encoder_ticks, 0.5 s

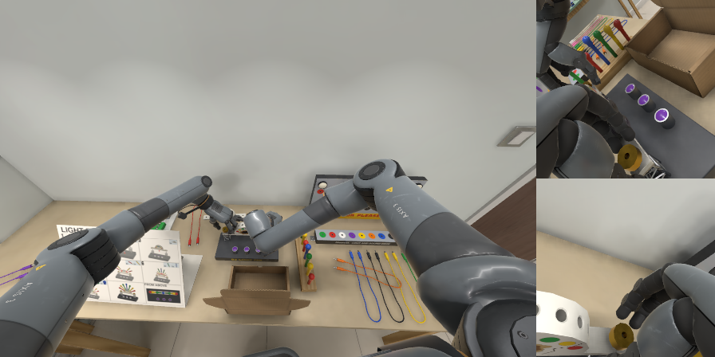R joints 75 34 -113 98 43 -76 142, 543 -89 112, -1 0 -100, 76 -66 0, 37, tips 17 20 123, 26 73 124, 6 73 124, -13 40 67. L joints 58 31 -66 55 109 -71 -92, 581 98 113, 0 -1 -100, 40 92 -1, 35, tips 16 -20 123, 26 -73 124, 6 -69 124, -13 -40 66. Torso joints 820. Base. Camera 132 -13 782, 73 -13 -67, -17 -99 0
2906,2440,762,3166,2534,1185,3669,37,17,20,123,26,73,124,6,73,124,-13,40,67,2704,2398,1300,2679,3291,1242,1003,35,16,-20,123,26,-73,124,6,-69,124,-13,-40,66,820,0,0,2048

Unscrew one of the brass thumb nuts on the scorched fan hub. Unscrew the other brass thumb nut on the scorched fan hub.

2906,2439,762,3164,2535,1187,3667,15,16,32,123,25,62,124,6,62,124,-13,41,66,2705,2395,1297,2678,3290,1241,1008,17,16,-33,123,25,-61,124,6,-66,124,-13,-40,66,820,0,0,2048
